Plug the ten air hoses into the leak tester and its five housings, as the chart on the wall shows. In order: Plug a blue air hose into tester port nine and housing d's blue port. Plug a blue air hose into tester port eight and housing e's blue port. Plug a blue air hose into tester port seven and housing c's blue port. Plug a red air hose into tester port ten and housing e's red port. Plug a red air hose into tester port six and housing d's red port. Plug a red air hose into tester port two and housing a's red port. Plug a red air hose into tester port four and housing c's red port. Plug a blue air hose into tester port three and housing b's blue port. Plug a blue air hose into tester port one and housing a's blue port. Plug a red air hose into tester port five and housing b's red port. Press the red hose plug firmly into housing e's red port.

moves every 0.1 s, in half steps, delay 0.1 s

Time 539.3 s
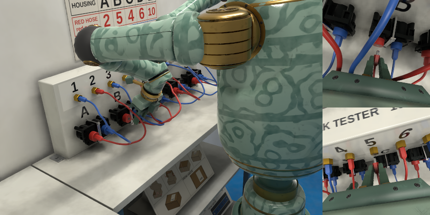C523 R481590535460586530560500580015e558516558 L470622498459586530560500580015e457537430

hold
hold
R500498500
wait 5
R502500498
hold
hold
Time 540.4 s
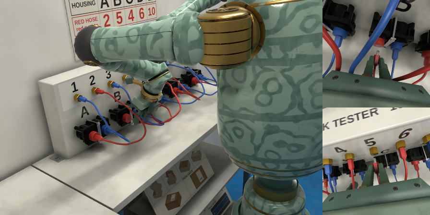C523 R481590535460586530560500580015e558516558 L469622498459586530560500580015e457537430

R500498498
hold
R500498500 L498498500
R498500504498500498500 L494498499
R495502508496500496500 L490498503
R495502509 L487500505
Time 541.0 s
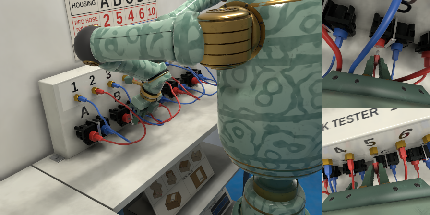C523 R480590536461587529560500580015e558517557 L468622498459586530560500580015e457537430

R493500509 L487500505
R491498509 L489498507
R487498509 L487498509
R485500510 L485500512
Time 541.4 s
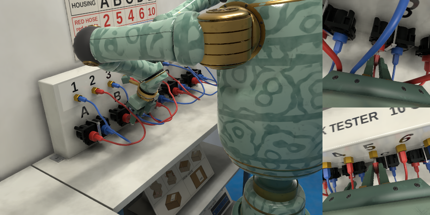C523 R478590538461588529560500580015e557517557 L466622500460587530560500580015e457537430

R487500511500500500500 L485500510
hold
hold
hold
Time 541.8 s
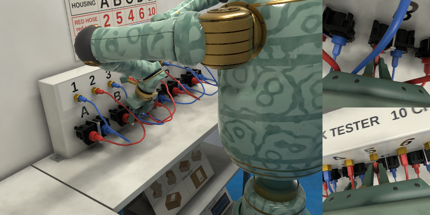C523 R477590538462588528560500580015e557517557 L465622500460587529560500580015e457537430

R489500509 L487500509
R483500512 L483500512
R478500516 L478500516
R476500517 L476500517502500500500
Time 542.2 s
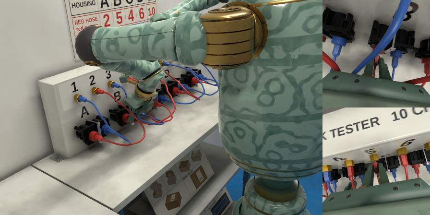C523 R477590539463589528560500580015e556518557 L464622501460587529560501580015e457537430

L476500517
hold
R489500509 L489500509
R496500504 L494500503
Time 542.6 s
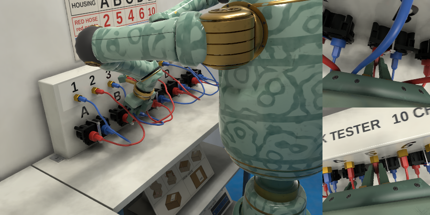C523 R476590539463589528560500580015e556518556 L464622501461587529560500580015e457537430

R500500500 L500500500
R504500496 L502500496
L504500496
hold
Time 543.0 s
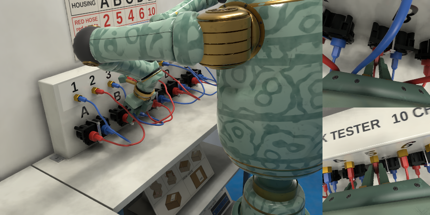C523 R476591539461588529560500580015e556517557 L464622501460587530560500580015e457537430

hold
R504500496500500500512 L502500496500500500512
hold
hold
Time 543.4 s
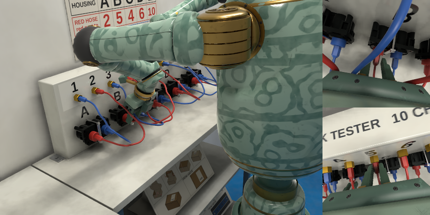C523 R477591539461588529560500580027e557517557 L464622501460587530560500580027e457537429

hold
R500498500
L502498500
R502492498 L504492498
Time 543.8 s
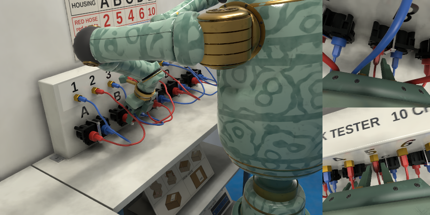C523 R477591539461588529560500580027e557517557 L464622501460587530560500580027e457537429

R507486495 L509484495
R513476493 L511470491e495486491
R523466493 L513452489
R539458494498500498500 L515430490
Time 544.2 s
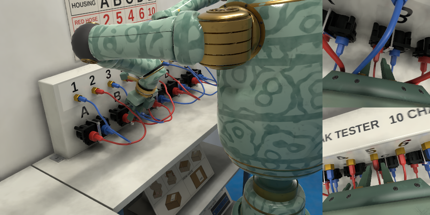C523 R479586538461588529560500580027e559514558 L466615499460587530560500580027e456533428

R554458500 L513414491498500498500
R569460510498500496500 L509400493496500496500
R579464517497500494500 L504392496495500493500
R584468519495500493500 L502390496493500493500
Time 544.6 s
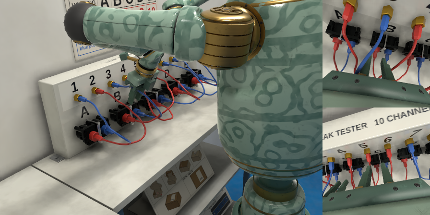C523 R492578539463589527560500580027e571508562 L468596498462588529560499580027e455520424

R588470522495500493500 L503390492493500493500
R590470522497500494500 L506398481495500493500
R590470522497500492500 L506412462495500493500
R588470522497500492500 L509430439495500493500e495466441
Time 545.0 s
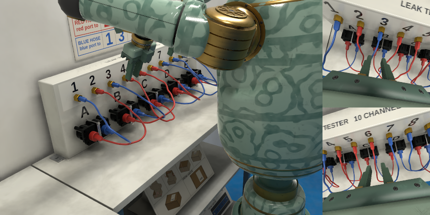C523 R511571544467591524559500580027e590506566 L469575494467591525560500580027e456507417

R588468524497500494500 L511446417495500493500e492474425
R586470522496500496500 L513460405494498495500
R584470521 L513464401
R574474518500502496523 L514470413498500500523
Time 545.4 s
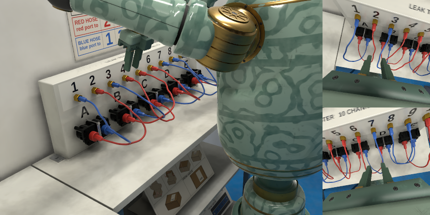C523 R528565549468592522559501581027e611508567 L471565476470593523560500580027e455502400

R559480515 L510478429
R537488510500500498500 L505488452
R519494506 L501494476
hold
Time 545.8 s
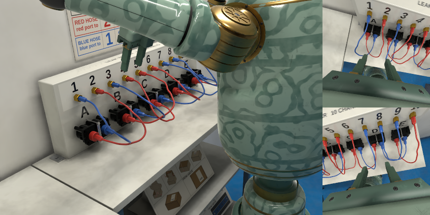C523 R537562551469593522559500581050e621511565 L473562465470593523560500580050e455500390

R502498502 L500500498
L500500498
hold
hold
R502500502500500500463
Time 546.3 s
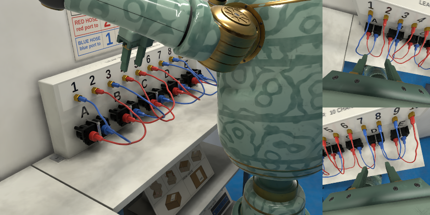C523 R537562551470593522559500581050e621511565 L473562465470593522560500580050e455500390

R505502507
R516508520502500502500
R528514535
R542522555504502504500
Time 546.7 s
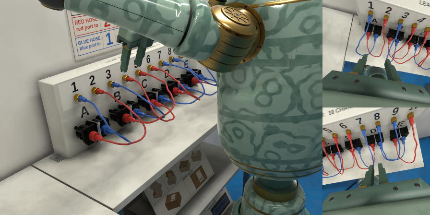C523 R538562553469592523559500581013e624513565 L473562465470593522560500580050e455500390

R552526572505502507500
R559532581507500507500
R559532581507500507500
R552530572505502507500
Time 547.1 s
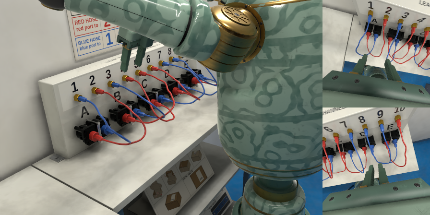C523 R550569569464590526559500581013e642532558 L473562465470593522560500580050e455500389

R543528561506502505500e544536467
R534530556506500503500e535510474
R520544555504500502500e520500484
R506562553504500502500
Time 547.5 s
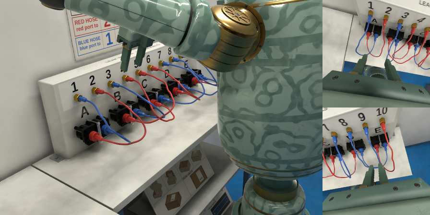C523 R558575582461588528559500581013e650537552 L473562465470593522560500580050e455500390

R485576547
R469586539
R456590531
R453590525
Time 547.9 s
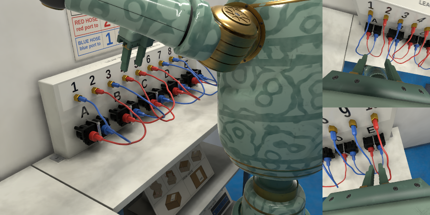C523 R554592591461587529559500580013e643534557 L473562465470593522560500580050e455500390

R450588519502500502500
R451580511502500502514
R455564503
R466546500
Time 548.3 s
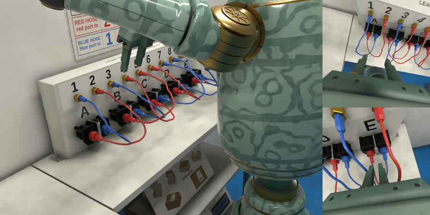C523 R544610595460587529560500580027e629532565 L473562465470593522560500580050e455500390

R480526498
R490510499
R496502500
hold
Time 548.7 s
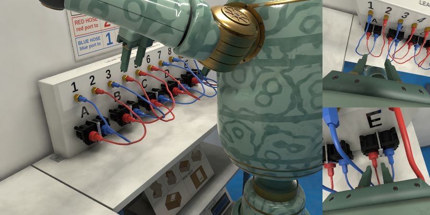C523 R540615595460587530560500580027e625532567 L473562465470593522560500580050e455500390

hold
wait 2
R500502498
R498504500
R492514499
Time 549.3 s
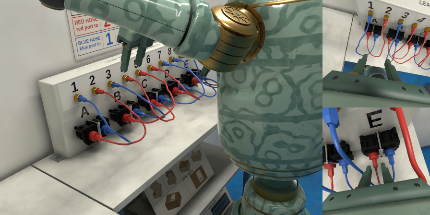C523 R540615595460587530560500580027e624532567 L473562465470593522560500580050e455500390

R488522501
R486526502
R487524507
R492518503
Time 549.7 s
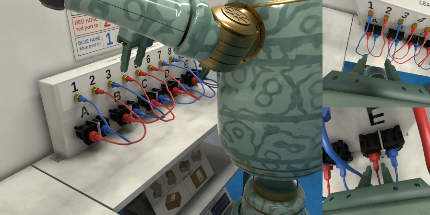C523 R537620596460587530560500580027e619533568 L473562465470593522560500580050e455500390

R496508502
R498502500
hold
hold
R500498500500500500473
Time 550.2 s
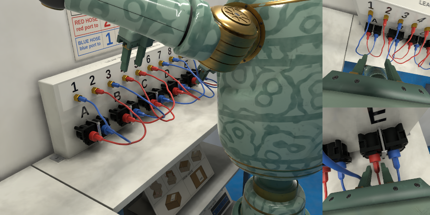C523 R537622596460587530560500580027e618534569 L473562465470593522560500580050e455500390

hold
hold
hold
hold
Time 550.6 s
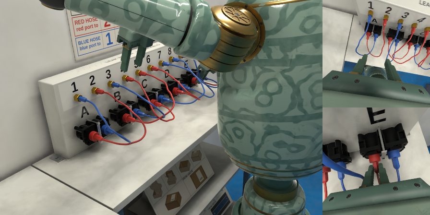C523 R537621596460587530560500580015e618534569 L473562465470593522560500580050e455500390

hold
R498500500
R494500503
R487500509
R483500510
R483500512
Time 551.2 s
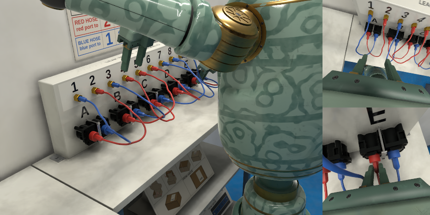C523 R536621596461587529560500580015e617534569 L473562464470593522560500580050e455500390

R483500512
hold
R489500509
R494500503
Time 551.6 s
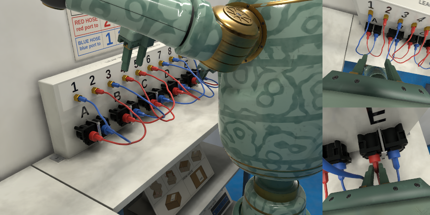C523 R536621596461588529560500580015e617534569 L473562464470593522560500580050e455500390

R498500500
R500500498
hold
hold
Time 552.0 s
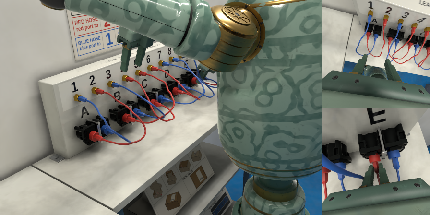C523 R536621596460587530560500580015e618534569 L473562465470593522560500580050e455500390

R498500498500500500512
hold
hold
hold
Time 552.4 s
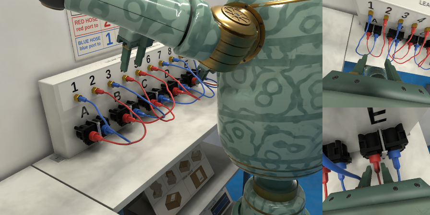C523 R536622596460587530560500580027e618534569 L473562465470593522560500580050e455500390

hold
R502498500
R502496498
R507488495
R511476491
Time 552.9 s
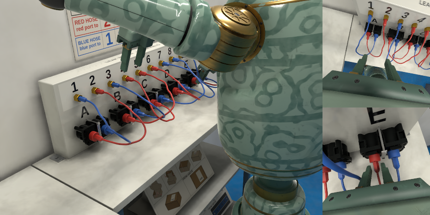C523 R537621596460587530560500580027e618534569 L473562465470593522560500580050e455500390

R520454486
R526436481
R535418478
R539406476498500498500
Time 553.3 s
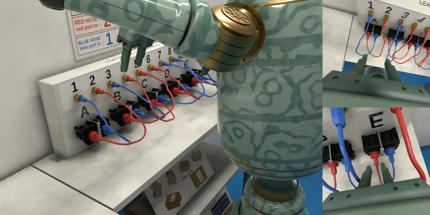C523 R542608592460587530560500580027e630532565 L473562465470593522560500580050e455500390

R541400474496500496500
R541396472496500496500
R543396475496500496500
R541402476496500496500
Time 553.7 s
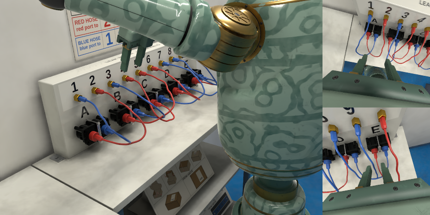C523 R551587587462588529560500580027e643533558 L473562465470593522560500580050e455500390

R530428481
R517458488496500498500
R511470493
R511472493e506484497 Le500500500
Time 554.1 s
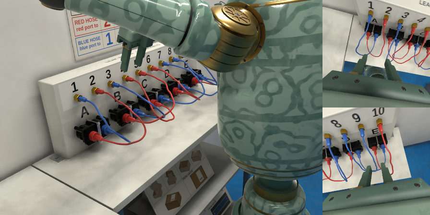C523 R555576584463589527560500580027e646533555 L473562465470593522560500580050e455500390

R513472493e509472495 Le500500500
R513474491e509468493 Le500500500
R511472493500500498523e507468493 Le500500500
R513466493498500498500e507456489
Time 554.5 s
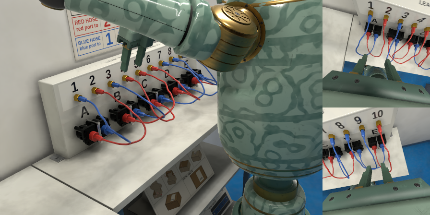C523 R558570583464589527560500580045e648527554 L473562465470593522560500580050e455500390

R515458492e514446483
R513462491e510454485
R507476493e505474491
Re502490496
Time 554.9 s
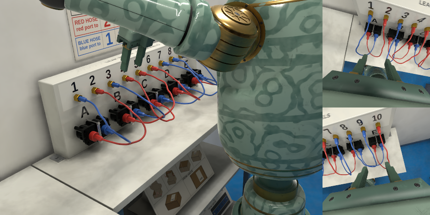C523 R561563581465590526560500580050e650519551 L473562465470593522560500580050e455500390

R500498500
hold
hold
hold
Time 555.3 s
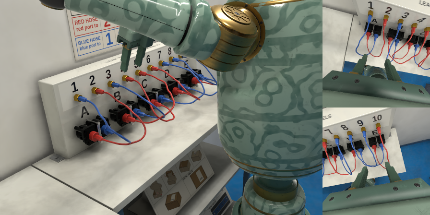C523 R561563581465590526560500580050e650518551 L473562465470593522560500580050e455500390

hold
hold
hold
hold
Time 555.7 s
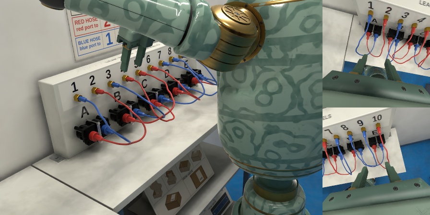C523 R561563581465590526560500580050e650518551 L473562465470593522560500580050e455500390

hold
hold
